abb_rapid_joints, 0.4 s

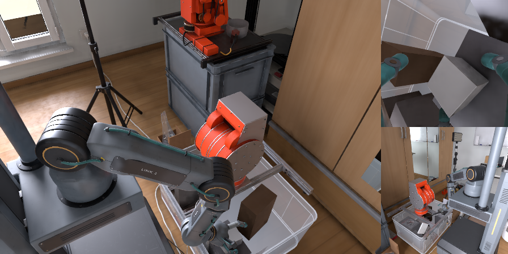R joints 30 108 90 3 -75 -167, 499 -173 254, 72 -9 -68, -68 9 -73, 111, tips 0 -63 147, 55 32 147, -56 32 147. Torso joints 331. Camera 82 -550 1386, 36 63 -69, 87 -50 0
MoveAbsJ [30.3,108.5,89.8,2.6,-75.4,-166.6], vmax, fine, tool0;
g_MoveTo 111.3;
Set_thumb [0.0,-63.2,146.5];
Set_index [55.4,31.7,146.6];
Set_middle [-55.5,31.7,146.7];
Set_torso [330.7];

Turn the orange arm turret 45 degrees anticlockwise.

MoveAbsJ [31.4,101.2,103.4,4.9,-83.2,-166.5], vmax, fine, tool0;
Set_thumb [0.0,-63.3,146.5];
Set_index [55.3,32.3,146.6];
Set_middle [-56.0,32.5,146.8];
